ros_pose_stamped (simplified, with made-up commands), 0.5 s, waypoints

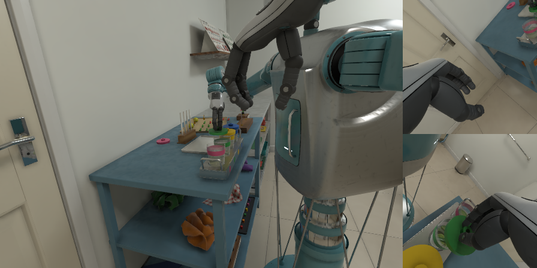R 338 -185 159, 1 0 -100, 16 99 0, 12, tips 15 35 124, 22 60 125, 4 64 125. L 299 338 331, 0 0 -100, -87 50 0, 34, tips 15 -22 124, 21 -71 125, 5 -72 126. Base. Camera 382 656 378, 3 -96 -28, -100 -1 -7
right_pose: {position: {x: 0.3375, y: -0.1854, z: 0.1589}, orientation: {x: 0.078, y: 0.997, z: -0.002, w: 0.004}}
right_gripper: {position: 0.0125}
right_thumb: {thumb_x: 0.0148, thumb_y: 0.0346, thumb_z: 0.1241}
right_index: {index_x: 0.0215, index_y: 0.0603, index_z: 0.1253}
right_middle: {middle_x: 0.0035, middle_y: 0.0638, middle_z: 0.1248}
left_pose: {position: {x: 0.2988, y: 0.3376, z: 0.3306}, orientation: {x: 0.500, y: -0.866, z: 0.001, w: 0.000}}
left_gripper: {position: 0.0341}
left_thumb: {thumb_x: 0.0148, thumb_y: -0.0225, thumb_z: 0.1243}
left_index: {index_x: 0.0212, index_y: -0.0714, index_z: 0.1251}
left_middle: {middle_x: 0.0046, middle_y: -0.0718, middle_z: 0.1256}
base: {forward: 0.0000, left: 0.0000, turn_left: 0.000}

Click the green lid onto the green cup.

right_pose: {position: {x: 0.3256, y: -0.1780, z: 0.1459}, orientation: {x: 0.052, y: 0.999, z: 0.001, w: 0.002}}
right_gripper: {position: 0.0003}
right_thumb: {thumb_x: 0.0169, thumb_y: 0.0496, thumb_z: 0.1191}
right_index: {index_x: 0.0207, index_y: 0.0498, index_z: 0.1216}
right_middle: {middle_x: 0.0038, middle_y: 0.0593, middle_z: 0.1232}
left_pose: {position: {x: 0.2989, y: 0.3374, z: 0.3306}, orientation: {x: 0.500, y: -0.866, z: 0.001, w: 0.000}}
left_gripper: {position: 0.0340}
left_thumb: {thumb_x: 0.0147, thumb_y: -0.0226, thumb_z: 0.1243}
left_index: {index_x: 0.0211, index_y: -0.0710, index_z: 0.1259}
left_middle: {middle_x: 0.0046, middle_y: -0.0717, middle_z: 0.1256}
